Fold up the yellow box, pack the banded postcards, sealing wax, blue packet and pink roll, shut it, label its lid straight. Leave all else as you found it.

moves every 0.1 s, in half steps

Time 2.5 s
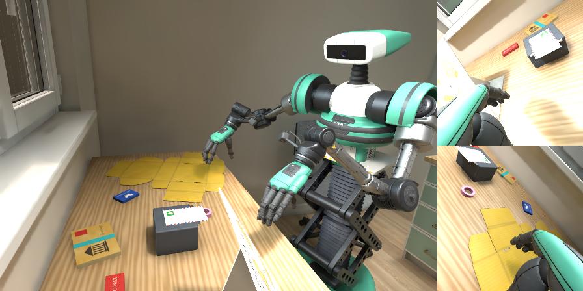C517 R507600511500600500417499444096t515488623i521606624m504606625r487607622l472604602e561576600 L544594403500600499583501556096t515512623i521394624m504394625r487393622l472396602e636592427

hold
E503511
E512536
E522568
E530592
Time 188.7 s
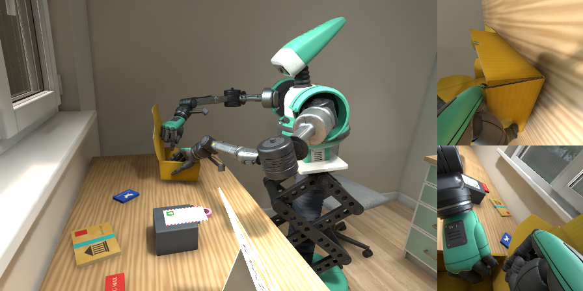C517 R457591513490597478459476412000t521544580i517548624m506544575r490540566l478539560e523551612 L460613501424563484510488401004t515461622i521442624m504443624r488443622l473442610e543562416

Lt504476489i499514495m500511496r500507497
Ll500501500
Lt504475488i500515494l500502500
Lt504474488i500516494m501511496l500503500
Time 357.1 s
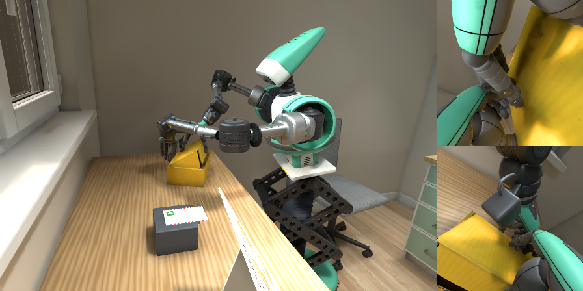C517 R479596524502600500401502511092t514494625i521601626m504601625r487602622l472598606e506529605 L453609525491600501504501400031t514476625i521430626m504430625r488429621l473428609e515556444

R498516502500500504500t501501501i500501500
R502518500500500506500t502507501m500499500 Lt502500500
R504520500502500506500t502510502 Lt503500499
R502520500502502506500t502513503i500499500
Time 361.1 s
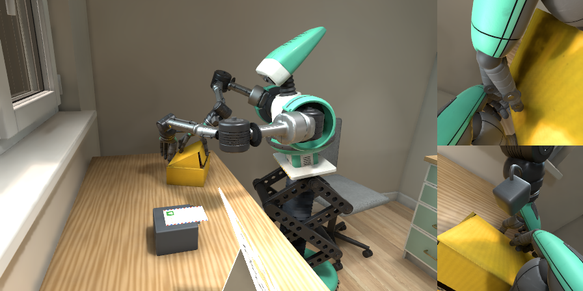C517 R479599524493600500401493508096t515488623i521603625m503600625r487605622l472598606e506529604 L453609525491600501504501400031t515476624i521430626m504430625r488429621l473428609e515556444

R500512502501500508500
R500512502501500508500
R500512500500500506500
R500510500500502504500
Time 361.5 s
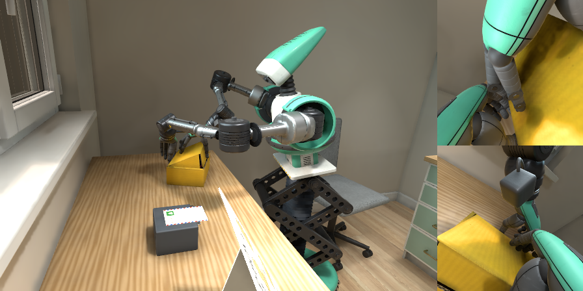C517 R479600524488599500401488508096t515488623i521603625m503601625r487606622l472598606e505529603 L453609525491600501504501400031t515476624i521430626m504430625r488429621l473428609e515556444

R500508502
hold
R498506502
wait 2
R498508502500500494500
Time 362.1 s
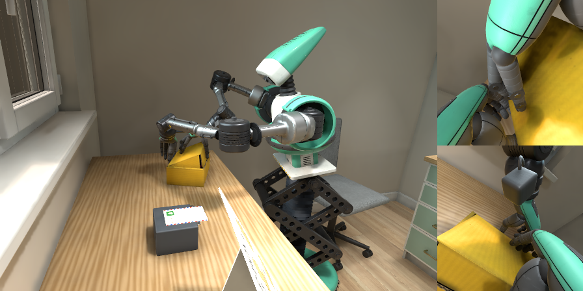C517 R479600524487599501401487508096t515488623i521603625m504602625r487606622l472598606e505529603 L453609525491600501504501400031t515476624i521430626m504430625r488429621l473428609e515556444

R498510502499500488500
R498512502499500484500 Lt504501500
R500514500499500484500t500506502
R502516500499500482500t500507502
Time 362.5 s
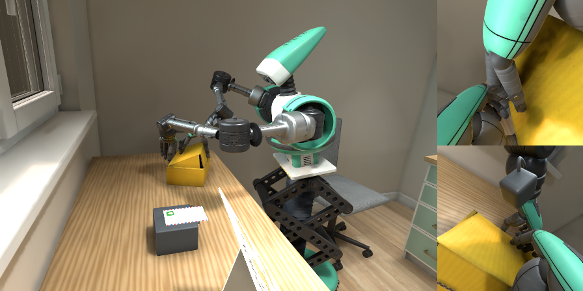C517 R480600524492600500401492508096t514488623i521605624m503606623r487606622l472598606e505530604 L453609525491600501504501400031t515476624i521430626m504430625r488429621l473428609e515556444

R504518500500500480500t500510503i500496502m501494502
R506520500498500478500t501513503i500493502m501492502
R506524500498500478500t501514503i500492503
R508526501498500478500t501514503i500491503m501489503r501498500
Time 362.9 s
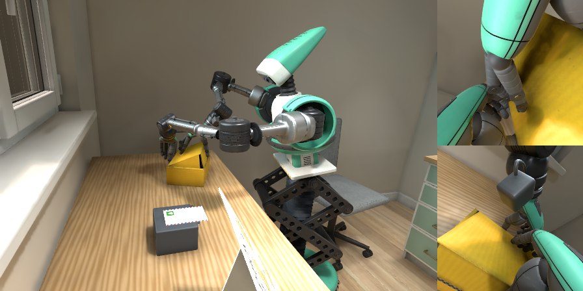C517 R480600523497600500400497508096t515493624i521608623m503609622r487607622l472598606e505530605 L453609526491600501504501400031t515477624i521430626m504430625r488429621l473428609e515556444

R510528501500500478500t500513502i500490503
R508530501500500476500t500513502e498510506
R508532503
R506530502498500478500r500497501
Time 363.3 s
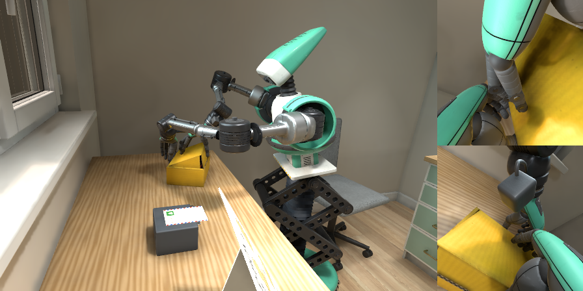C517 R481600523499600500400499509096t515496625i521609623m503610622r488608621l472598606e505530604 L453609526491600501504501400031t515477624i521430626m504430625r488429621l473428609e515556444

Rt500509502 Lt505500500
Rt500507501i500489503m501487503r500497501
Rt500506501i500490503r500498501
R504526502499500482500t500505501
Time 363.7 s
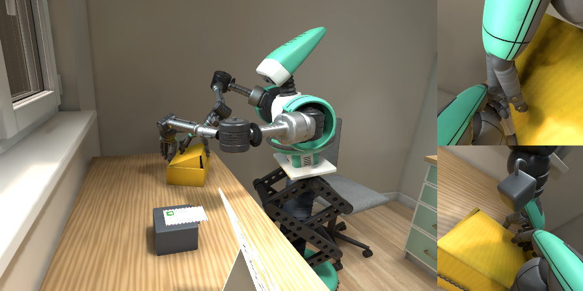C517 R481600523499600500400500509096t515495625i521609623m503611622r488608621l472598606e505530604 L453609525491600501504501400031t515476624i521430626m504430625r488429621l473428609e515556444

R498512502501498492500t500504501i500491503m501488504
R490496503500498502500t500503501i500492503 Lt504500501
R486492503500500502500t500503501r500499500
R486496503
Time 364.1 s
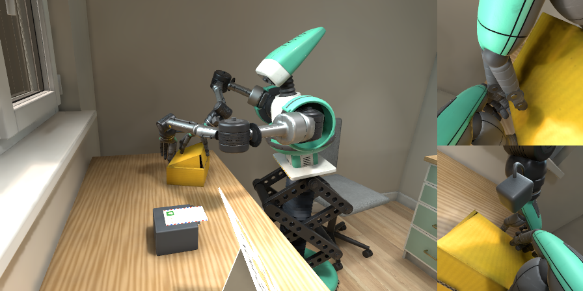C517 R479599524495600501400495508096t515490623i521602625m504602625r488606622l472598606e505529604 L453609525491600501504501400031t515476625i521430626m504430625r488429621l473428609e515556444

R490504501m500497500
R494508502498500498500t500507502
R498512502500500500500
R498514502500502502500t500507502
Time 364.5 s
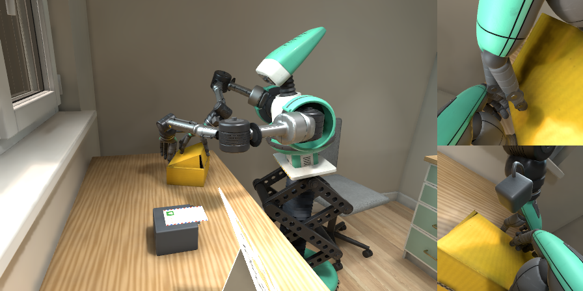C517 R479599524494600500400494508096t515488623i521602625m504602625r488606622l472598606e505529605 L453609525491600501504501400031t515476625i521430626m504430625r488429621l473428609e515556444

R498514502500502502500i499500500 Lt505500500
R498514502
R498514502500500500500 Lt505500499
hold
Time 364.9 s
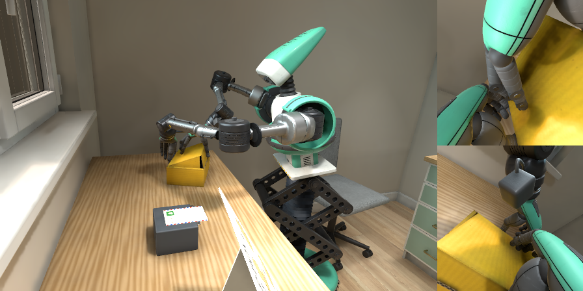C517 R480600524491600500401491508096t514488623i520603625m504602624r488606622l472598606e505530604 L453609525491600501504501400030t515476624i521430626m504430625r488429621l473428609e515556444

Ri501500500
hold
R496508502
R500500502 Lt505502501
R508490501500500496500m500498501
R524482500
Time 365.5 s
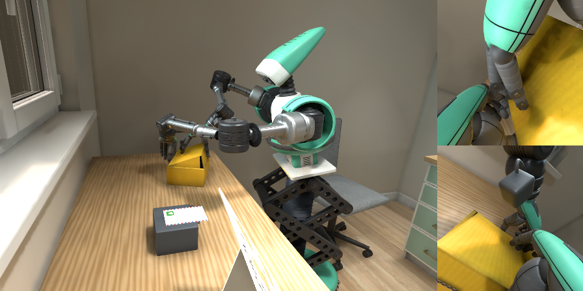C517 R480600524492600500401492508096t515489623i521603625m504602625r488606622l472598606e505529604 L453609525491600501504502400031t515476624i521430626m504430625r488429621l473428609e515556444

R540476497e506480498
R554474496l500503498e507478492
R557476494t500498499i500498500m500501500r500496500e505480488 Lt501500500
R542492497l500503499 Lt499500500
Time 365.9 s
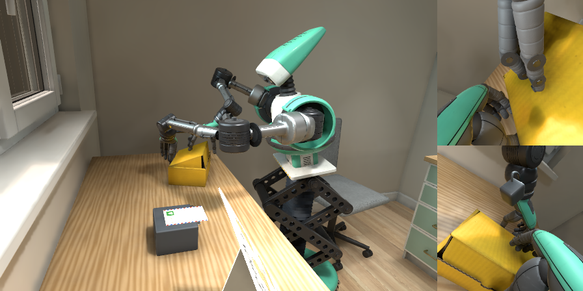C517 R490595523493600500401493508092t515495625i521602625m504600625r488605622l472600604e506526603 L453610525492600501504501400032t519477625i521430626m504430625r488429621l473428609e515556444

R520500498 Lt499499500
R510514499t500499500 Lt498499500
R508518499 Lt497499500
R508520499
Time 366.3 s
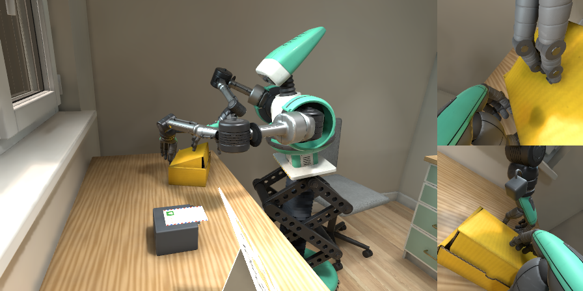C517 R493596523492600500401492508095t515492624i521601625m504602625r488602622l472601604e506526601 L453610525491600501504501400031t517477625i521430626m504430625r488429621l473428609e515556444

R506516500
R504510500m500498500
R502506500
hold
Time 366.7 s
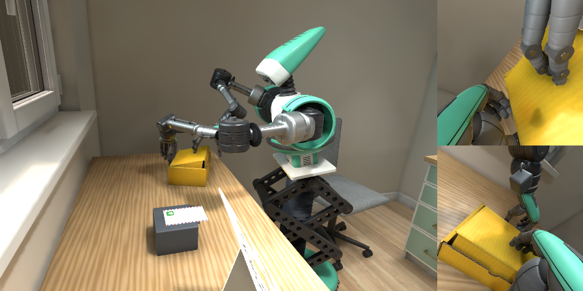C517 R494598523492600500401492508095t515492624i521601625m504603625r488602622l472601604e505527601 L453610525491600501504501400031t515476625i521430626m504430625r488429621l473428609e515556444

Rm500497501
Ri499500501
R502510500
R504518500m500497501
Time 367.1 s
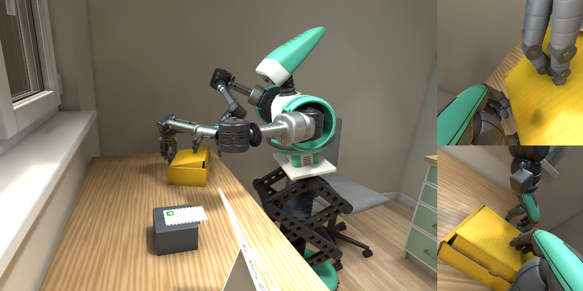C517 R494598523492600500401492508095t515492624i521602625m504602625r488602622l472601604e505527601 L453610525491600501504501400031t515476625i521430626m504430625r488429621l473428609e515556444

R504522500i500499500m500497501
R502520500
R502518500m500497500
R502516500m500497500
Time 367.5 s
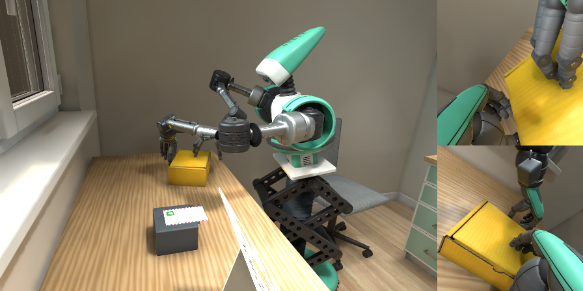C517 R494603523492600500401492508094t515492624i521601625m504601626r488602622l472601604e504529600 L453610525491600501504501400031t515476625i521430626m504430625r488429621l473428609e515556444

R502512500
R502510500
hold
R500504500
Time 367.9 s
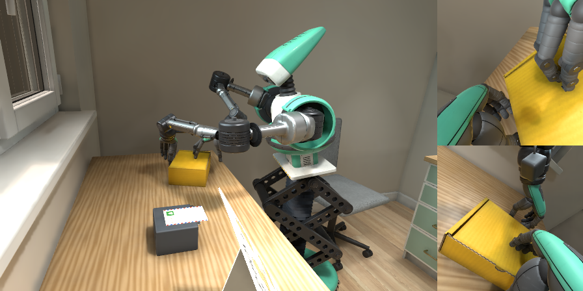C517 R494604523492600500401492508094t515492624i521601625m504602625r488602622l472601604e504530599 L453610525491600501504501400031t515476625i521430626m504430625r488429621l473428609e515556444

hold
hold
R500476502500498498500e507482509 L483484489500492500500e500500498
R499448508500496496500e516470527 L468466473500484500500e502484494
R496430528500484496500m500499500 L472440454e507470483
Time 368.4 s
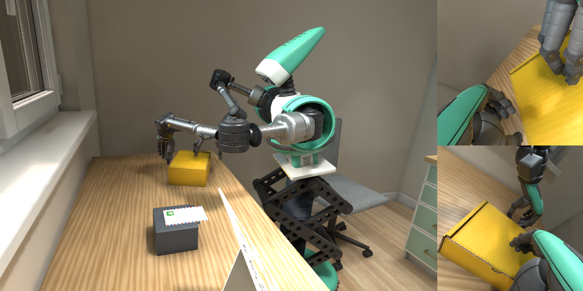C517 R494601523492600501401492507093t515492624i521601625m504599626r488602622l472601604e505527601 L451608524491600501508501400031t515476625i521430626m504430625r488429621l473428609e515555443

R494434550500472494500m500502500 L491422441e516464469
R493442566500464494500 L510424429e528472452
R490444571500464494500 L522434422e539476443
R490442575500464494500 L535456411e549486434
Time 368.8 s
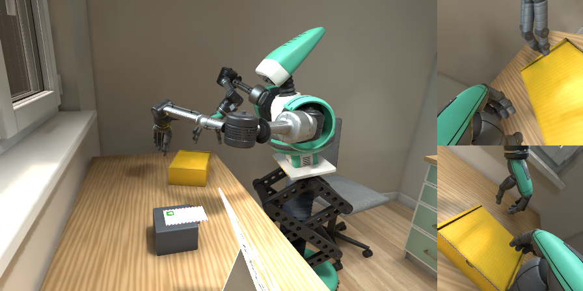C517 R493587535497600500401497484093t515492624i521601625m504600626r488602622l472601604e516526624 L451593509491600501511502401031t515476625i521430626m504430625r488429621l473428609e520549434

R488436581500468494500 L543466407e558492430
R491434586500472496500 L552476406500498498500e564498431
R491432588500478498500 L551476408e565498437
R491432588500482500500 L554478406500494498500e569498441
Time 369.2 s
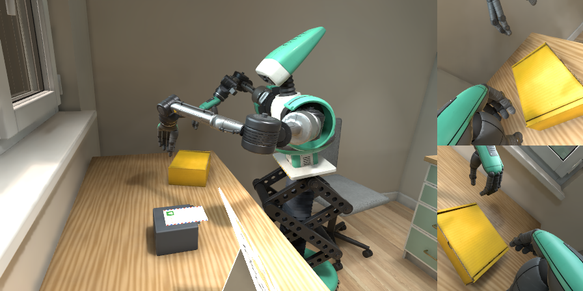C517 R491576550500600499406499467093t515492624i521601625m504601626r488602622l472601604e534532645 L459587493491600501512502401031t515476625i521430626m504430625r488429621l473428609e533548420

R491434586502484500500 L554482406500488498500e577500444
R491432586502484500500 L555488408500480496500e584504447
R491434588502482498500 L557490412500472496500e592502451
R491446594500482498500 L557498418500466494500
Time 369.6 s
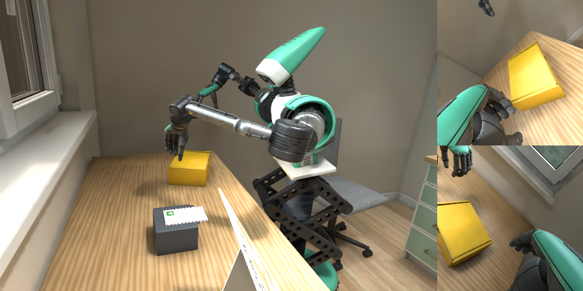C517 R490562567499600499410499456093t515492624i521601625m504601626r488602622l472601604e548539654 L470584474492600500522502402031t515476625i521430626m504430625r488429621l473428609e550548409

R490462598500482500500 L554496422500464494500
R490496600502482500500 L552500426500462494500
R490530598502482500500 L552498426500462496500
R491556592502482500500 L552500426500462496500
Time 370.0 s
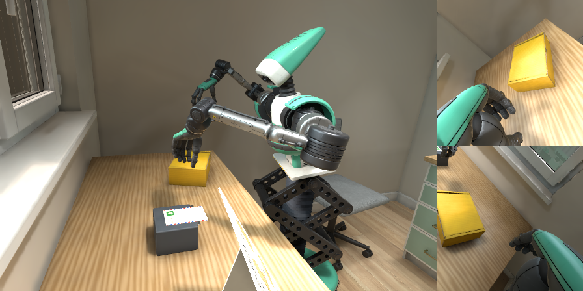C517 R487559589500600499418500443093t515492624i521601625m504601626r488602622l472601604e560548658 L482583456495600499550502413031t515476625i521430626m504430625r488429621l473428609e570550403

R493570584500484500500 L552498426502464496500
R494576580502486500500 L552500426502464494500
R494576578502486500500 L552500426500464494500
R494576578502484500500e542532497 L552500426500462494500
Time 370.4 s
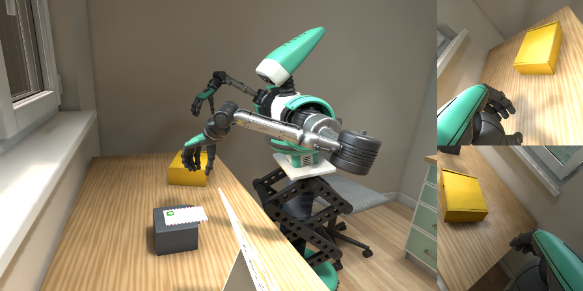C517 R486573606500600500424500435093t515492624i521601625m504601626r488602622l472601604e572556659 L493583441498600500570501429031t515476625i521430626m504430625r488429621l473428609e588552403

R492572574500486500500e530530496 L548498432500464496500
R494546548e518518497 L532498456500478498500e545512510
R499518518
hold
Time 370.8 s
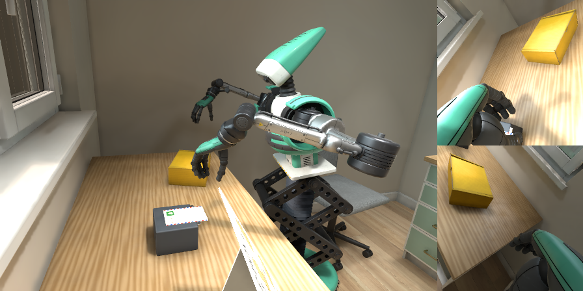C517 R485583616500600499428500430093t515492624i521601625m504601626r488602622l472601604e576560659 L500583432499600500581500442031t515476625i521430626m504430625r488429621l473428609e598554404

hold
hold
hold
L502498500
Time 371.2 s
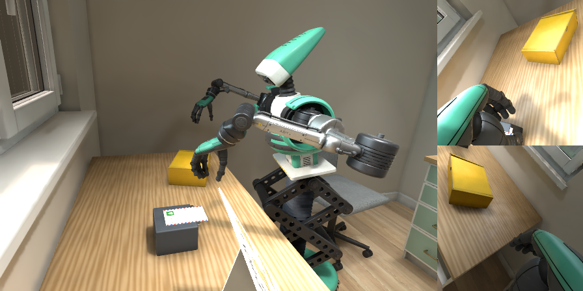C517 R485583616500600500428500430093t515492624i521601625m504601626r488602622l472601604e576560659 L500583432500600500581500442031t515476625i521430626m504430625r488429621l473428609e598554404

R500498498500498500500
hold
hold
hold
B497500502
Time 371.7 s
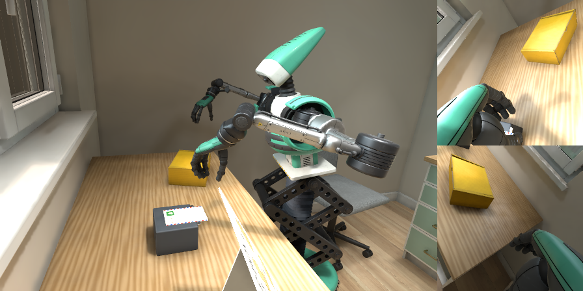C517 R485583616500600500429500430093t515492624i521601625m504601626r488602622l472601604e576560659 L500583432500600500581500442031t515476625i521430626m504430625r488429621l473428609e598554404

B487502507
B473504515
B459505523
B448506530
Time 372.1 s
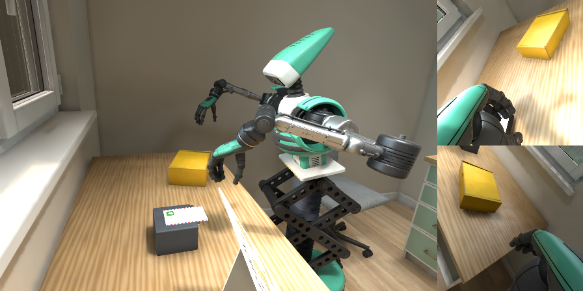C517 R493583610501600500432500426093t515492624i521601625m504601626r488602622l472601604e581560658 L516583427500600500584500446031t515476625i521430626m504430625r488429621l473428609e612554404

B439506535
L504498503 B435507537
L502500502 B435507537
B439507535
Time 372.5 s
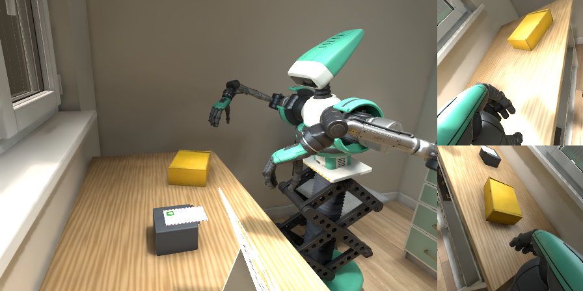C517 R512583599500600500440500420093t515492624i521601625m504601626r488602622l472601604e594560655 L555583419500600500589500455031t515476625i521430626m504430625r488429621l473428609e651554406

B445506532
B455505526
B467504519
B482502510
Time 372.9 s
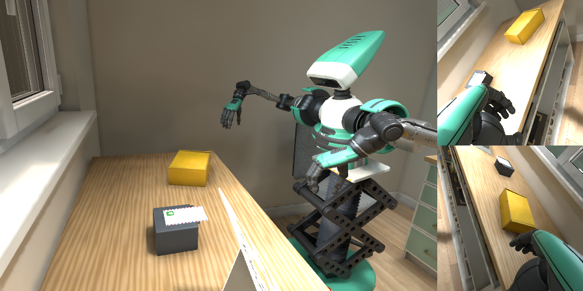C517 R525582593500600500446500416093t515492624i521601625m504601626r488602622l472601604e604560654 L579583416499600500592501460031t515476625i521430626m504430625r488429621l473428609e680554410

hold
hold
hold
hold
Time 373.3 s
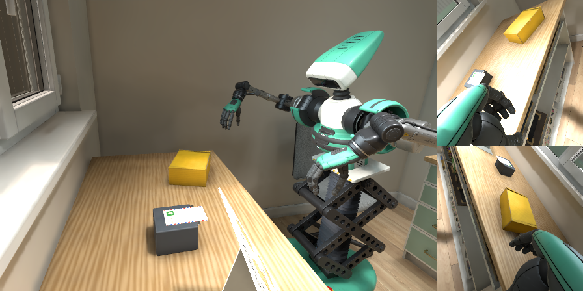C517 R524583592500600500446500416093t515492624i521601625m504601626r488602622l472601604e605560654 L579584416500600500592500461031t515476625i521430626m504430625r488429621l473428609e682554411

hold
hold
hold
hold
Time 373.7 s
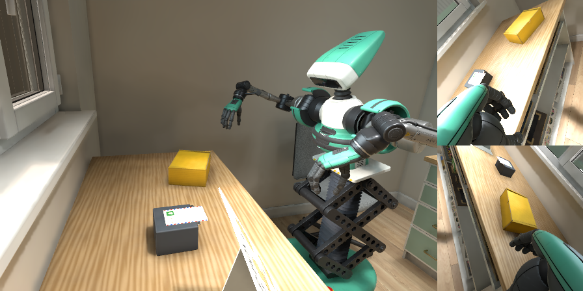C517 R525583592500600500446500416093t515492624i521601625m504601626r488602622l472601604e605560654 L580583416500600500592500461031t515476625i521430626m504430625r488429621l473428609e682554411

hold
hold
hold
Lt500504500i500495501m500498500r500501500
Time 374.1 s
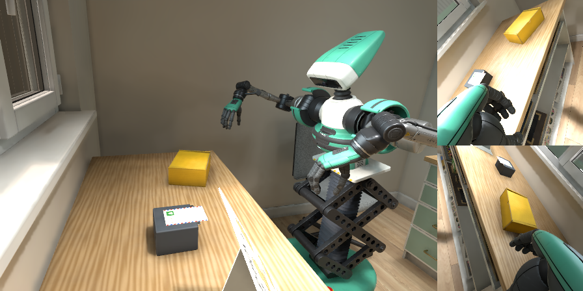C517 R525583592500600500446500416093t515492624i521601625m504601626r488602622l472601604e605560654 L580583416500600500592500461031t515476625i521430626m504430625r488429621l473428609e682554411

Lt500515502i501483502m501489502r500511495l501506499
Lt500527501i502475501m501476502r502528475l504521490
Lt500527499i502472498m502471501r502527459l507533469
Lt500521497i502481497m502476498r502515456l505526459
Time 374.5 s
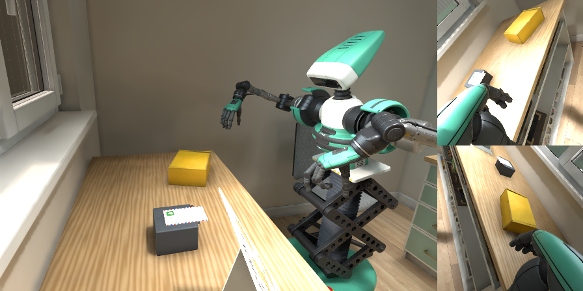C517 R525583592500600500446500416093t515492624i521601625m504601626r488602622l472601604e605560654 L580583416500600500592500461088t515505625i523400626m505403627r490459587l478458587e682554411

Lt500511497r501503471l502510465
Ll500500482
Ll500498494
Lm500499500l500499497
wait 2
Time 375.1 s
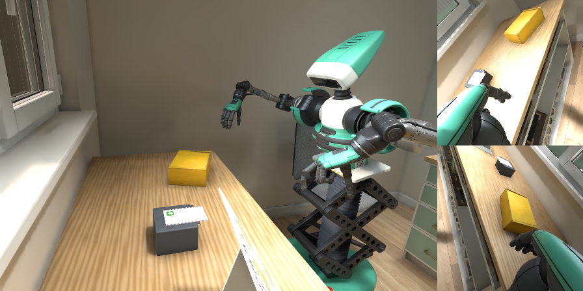C517 R525583592500600500446500416093t515492624i521601625m504601626r488602622l472601604e605560654 L580583416500600500592500461096t515513623i524396625m506394625r490460567l479461560e682554411

hold
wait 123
L475502501501494511500t500492502i500503501m500503500
L451506502502486521500t500486502i500509501m500509500
L438508504502482528500t500484501i500511500m500512500
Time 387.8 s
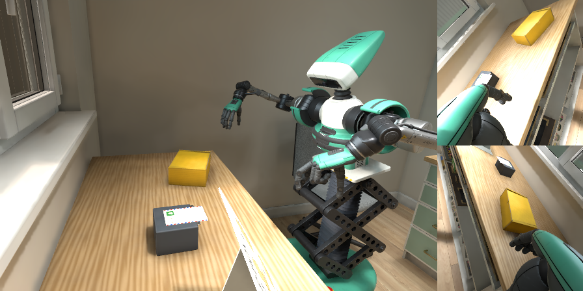C517 R525583592500600500446500416093t515492624i521601625m504601626r488602622l472601604e605560654 L573584416491600500594509466085t515502625i524403627m506400625r490460567l479461560e681554410

L436506505501482530500t500489500m500512500
L436506505501482530500t500491500i500503498m500512500
L436506503501482530500t500489500i500506499m500512500
L436508503501480530500t500487500i500512500m500512500
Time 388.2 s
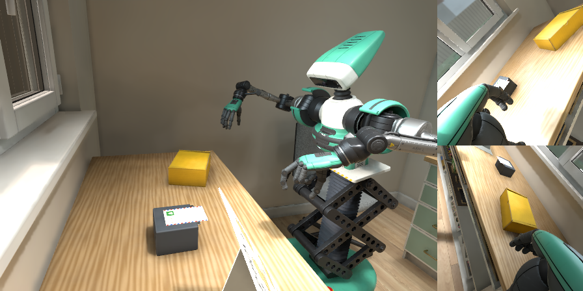C517 R525583592500600500446500416093t515492624i521601625m504601626r488602622l472601604e605560654 L560585417472596499594528478059t515488625i524412625m506416625r490460567l479461560e679553409

L436508503502480528500t500490500i500512500m500512500
L436508503502482528500t500491500i500512500m500512500
L436508503499482529500t500493500i500512500m500505500
L436508503499482529500t500498500i500505500m500505500
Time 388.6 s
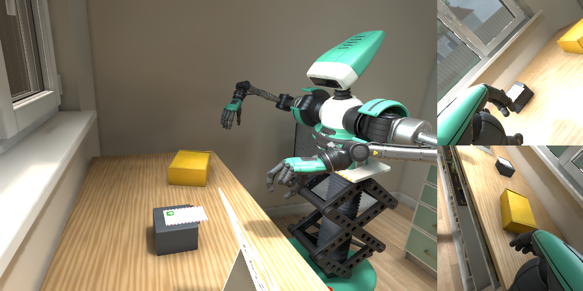C517 R525583592500600500446500416093t515492624i521601625m504601626r488602622l472601604e605560654 L546587417454589495589545491035t515477625i524428626m506427626r490460567l479461560e674553407

L437506506501482530500t500497500i500505500m500504500
L442508505502484528500t500495499m500504499r500500499
L444508506501484525500t500498500i500502500m500501500
L442508505501484525500i500501500
